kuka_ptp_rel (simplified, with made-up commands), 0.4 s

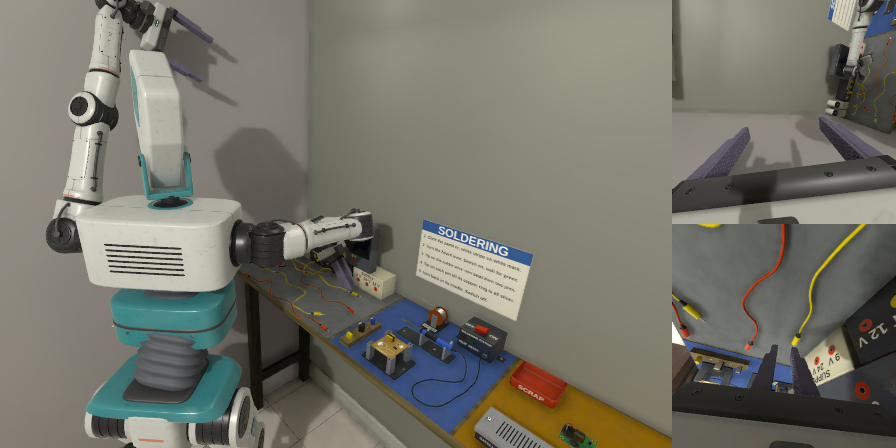R joints 87 51 -106 85 -105 105 -24, 425 -461 852, -31 -51 -80, 85 -52 0, 24. L joints 157 -7 100 8 121 99 -90, 452 41 1616, 62 -64 -45, -51 10 -85, 128. Torso joints 347. Base. Camera -722 -426 1516, 94 2 -34, 4 -100 4

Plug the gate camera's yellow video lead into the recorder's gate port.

R: PTP_REL {A1 -0.27, A2 -0.01, A3 -0.09, A4 -0.27, A5 -0.15, A6 -0.35, A7 -0.13}
